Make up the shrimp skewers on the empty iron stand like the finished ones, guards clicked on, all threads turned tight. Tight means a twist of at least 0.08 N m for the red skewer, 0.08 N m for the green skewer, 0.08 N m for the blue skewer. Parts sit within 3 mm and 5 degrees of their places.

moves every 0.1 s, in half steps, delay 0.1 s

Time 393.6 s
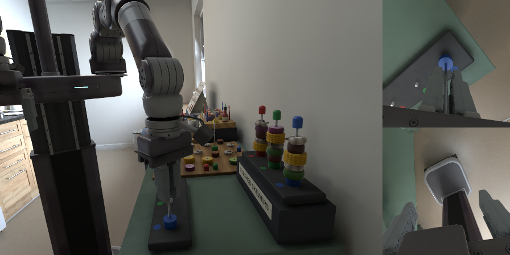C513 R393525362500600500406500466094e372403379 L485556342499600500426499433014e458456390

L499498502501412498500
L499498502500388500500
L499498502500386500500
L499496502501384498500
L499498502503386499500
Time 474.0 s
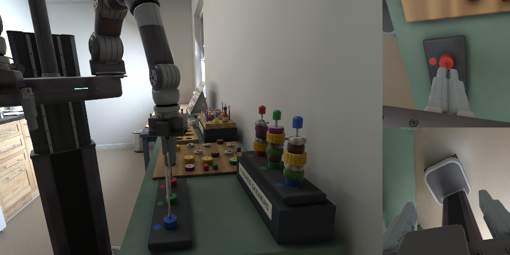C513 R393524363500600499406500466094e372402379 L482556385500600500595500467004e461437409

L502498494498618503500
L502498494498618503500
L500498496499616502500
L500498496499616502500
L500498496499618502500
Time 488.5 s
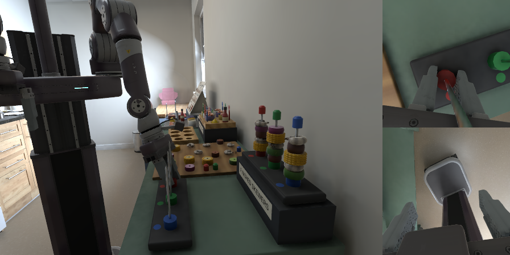C513 R393524363500600500406500466094e373402379 L483571384536592482455500410027e448454415

Re497500501
hold
hold
L497498501500500500512
hold
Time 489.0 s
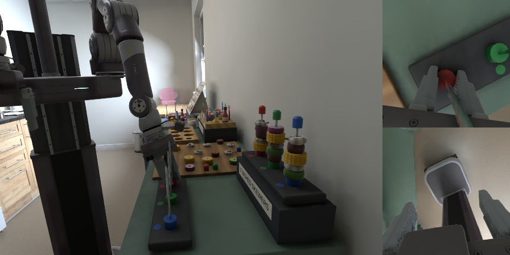C513 R393524363500600500406500466094e373402379 L483571384534592478446500416027e448454418

hold
hold
hold
hold
L498496503
L489488510500496500500
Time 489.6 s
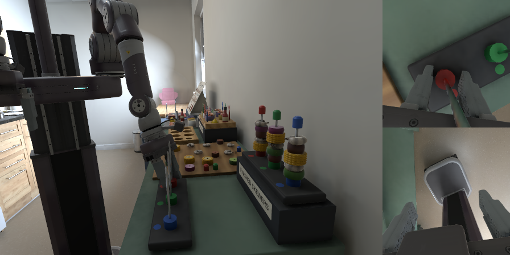C513 R393524363500600500406500466094e373402379 L483570384534592478446500416039e448454418

Re498500499 L480478520500492500500e493472500
Re499500502 L473468535500484500500e491460499
Re499500502 L471466550500474500500e489454498
Re499500502 L475470558501468498500e491460499
L483480560503464499513
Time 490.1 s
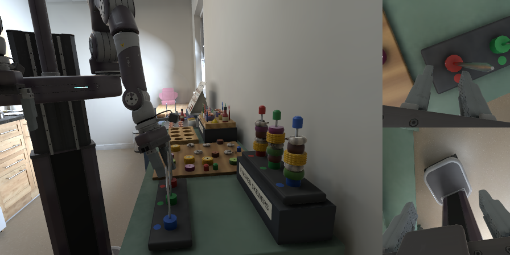C513 R393524363500600500406500466094e372402379 L478565391536592482456499410039e445446419

L490488560503464499500
L494490558501464498500
L497494557500464500500
L498496558502462501500
L499498557503462499500
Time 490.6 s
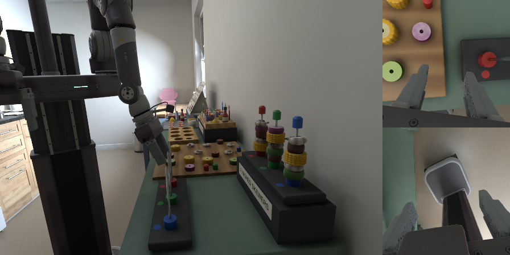C513 R393524363500600500406500466094e372403379 L476561407540592495490499401052e445441422

L501500555503464499500
L502502553501464498500
L503502552501464498500
L503504552500466500500
L501504546500468500500
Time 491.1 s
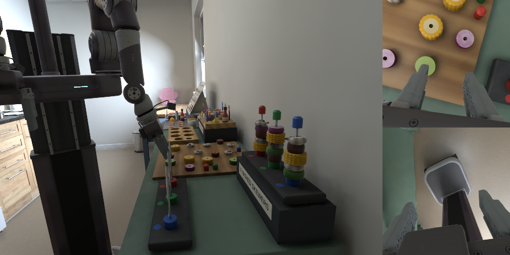C513 R393524363500600500406500466094e372403379 L477562421539592509523500403052e448441424

L502502534501476498500
L501500524503484499500
L500500512
L500500504500496500500
hold
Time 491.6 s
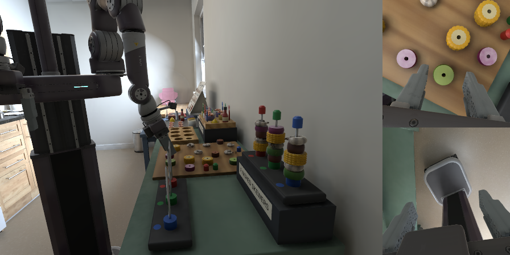C513 R393524363500600500406500466094e372403379 L478563428537592516538500408052e450442425

L499498502500500500500
L497500501
Re499500502 L496514502e516514482
L498530503e520530477
Re500502500 L499540502e516540482
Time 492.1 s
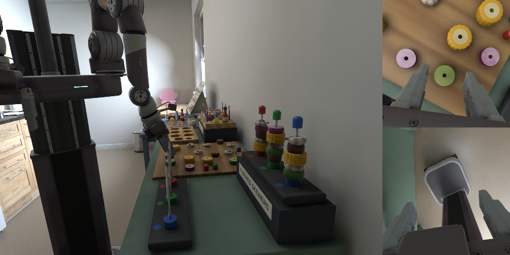C513 R393524363500600500406500466094e372403379 L478565428537592516538501408052e451443424

L499540502e510540488
Re505500496 L497528501e506530490
L497518501e504520493
L499506502499500497500
hold
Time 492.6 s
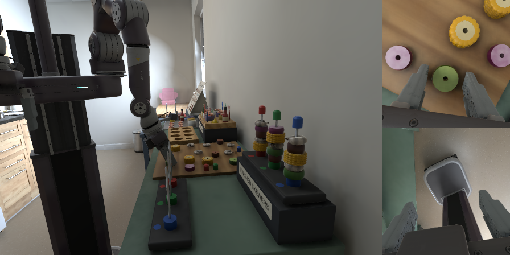C513 R393524363500600500406500466094e372402379 L478573428537592516539501408052e454451420

hold
L497498501500500500481
hold
hold
hold
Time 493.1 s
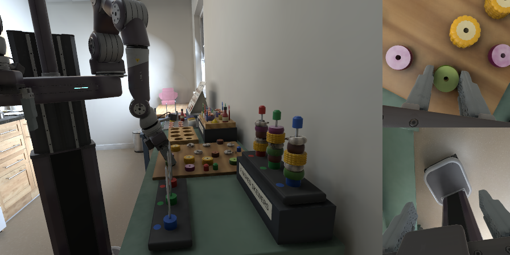C513 R393524363500600500406500466094e372403379 L478573428538591516539500408037e454452420

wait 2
L498484492
L496466481499500502500
L492452457
L490446434500502500500
L487444416
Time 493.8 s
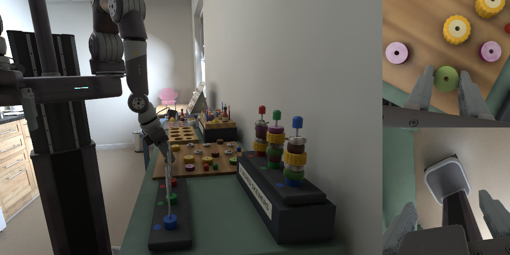C513 R393524363500600499406500466094e372403379 L477566421537592515538500408037e451443415

L485446408
L484450402500502500500
L485452400
L488454400
L491454399498502499500
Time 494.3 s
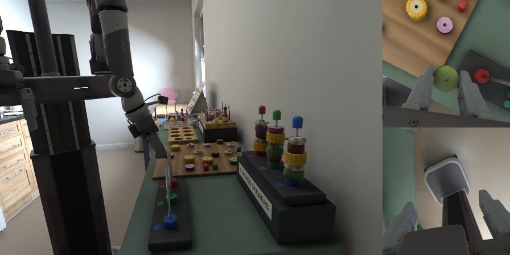C513 R393524363500600499406500466094e372403379 L473553397538591515537500407037e444432401

L495456397
L499458397
L505462396500502500500
L511464398
L520466399
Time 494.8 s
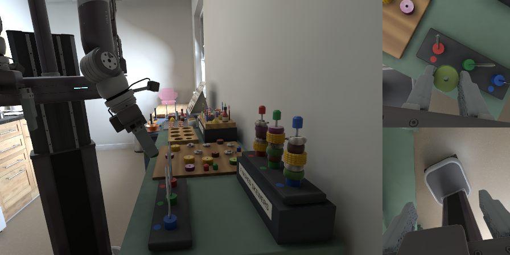C513 R393524363500600499406500466094e372403379 L472543372538591515536500407037e440429394

L526466400497502501500
L530472405498504499500
L533476412
L529484433498502499500
L524488456
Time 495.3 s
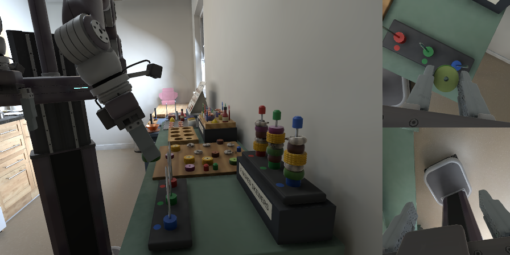C513 R393524363500600499406500466094e372403379 L478535347538592515534501406037e441436388

L513494480
hold
hold
hold
L507498507
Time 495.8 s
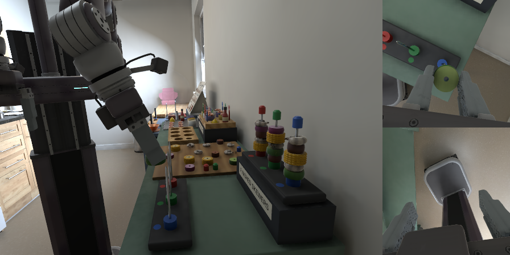C513 R393524363500600500406500466094e372403379 L481534340538592513534500406037e442440386

L516500512
L519500515
L517502514
L511504509
L503508507
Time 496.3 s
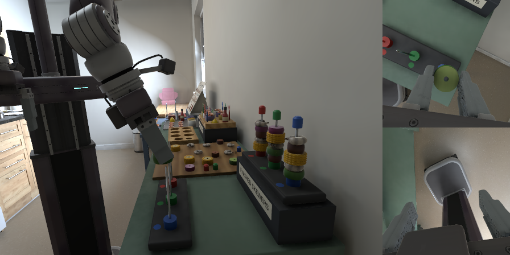C513 R393524363500600500406500466094e372403379 L484534342538592514534500406037e444440387

L500512504501500498500
L499514502
L499520502
L499528502
L499548502
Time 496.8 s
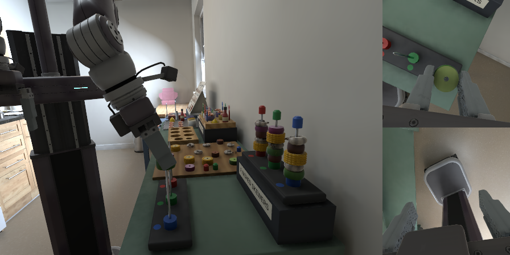C513 R393524363500600500406500466094e372403379 L485538343538591514534500406037e444443386

L498566503
L498578503
L499578502
L499578502
L499572502
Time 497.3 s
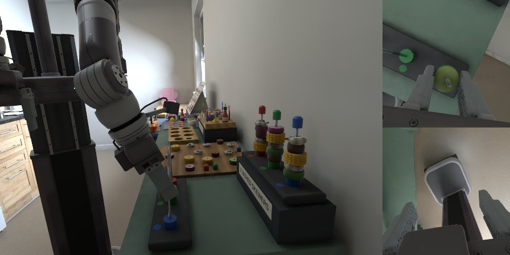C513 R393524363500600500406500466094e372403379 L485555343538591515534501406037e445457383

L498550503
L499524502
hold
hold
hold
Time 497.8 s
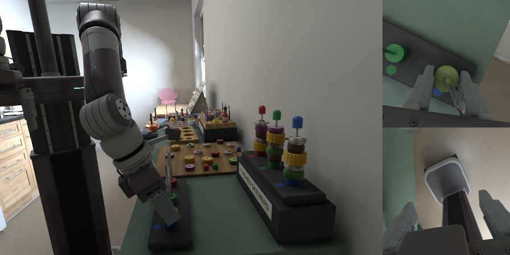C513 R393524363501600500406500466094e372403379 L485566343539591514534500406037e446467383

L499500502499500502512
hold
hold
hold
hold
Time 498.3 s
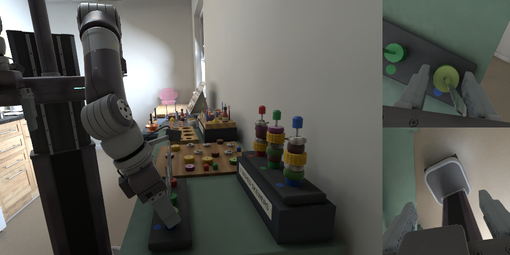C513 R393524363500600500406500466094e372403379 L485567343538592514534500406049e446467383

hold
L501482503
L501460503
L499432502
L499412502
L499396502
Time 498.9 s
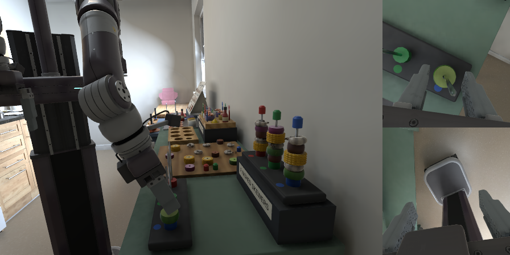C513 R393524363500600500406500466094e372403379 L485554343538592513534500406049e446455384

L500392504
L504390509501498498500
L513400520501498498497
L534438548502496501500
L553482574502496501500
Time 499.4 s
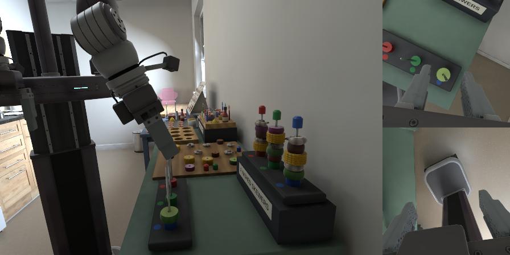C513 R393524363500600500406500466094e372403379 L487531346539591513534499406046e445438388

L563508587
L563516590500496500500
L562518589
L560518588500496500500
L560518588501496498500
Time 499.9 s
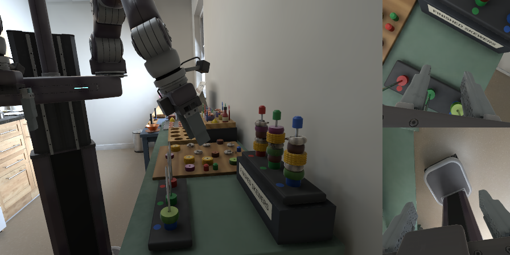C513 R393524363500600500406500466094e372403379 L504534368537592514537500407046e455431398

L560518588501496498500
L562518589
L561518586500496500500
L561518586
L561518586500496500500
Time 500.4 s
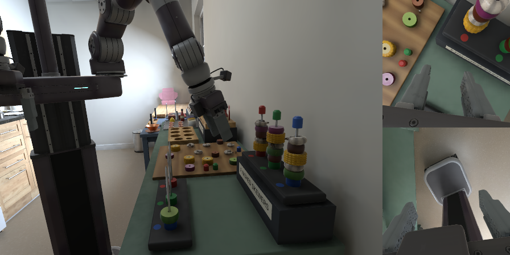C513 R393524363500600500406500466094e372403379 L521539390537592516540500408046e468431409

L561518586
L561518586501496498500
L561516586
L561518586501496498500
L561524584
